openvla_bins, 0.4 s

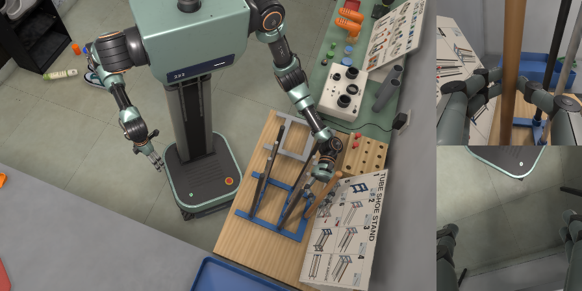R -296 50 1424, 1 48 88, 77 56 -31, 126, tips 0 -75 146, 12 74 147, -12 74 147. L 352 200 1199, -35 82 -44, -94 -31 16, 13, tips 0 16 145, 12 -14 146, -12 -15 146. Base. Camera 1334, 0 -48 -88

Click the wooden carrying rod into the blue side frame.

128 128 128 128 128 128 255 128 128 128 128 128 128 128 128 128 128 129 131 128 128 128 0 128 128 128 128 128 128 128 128 128 128 128 128
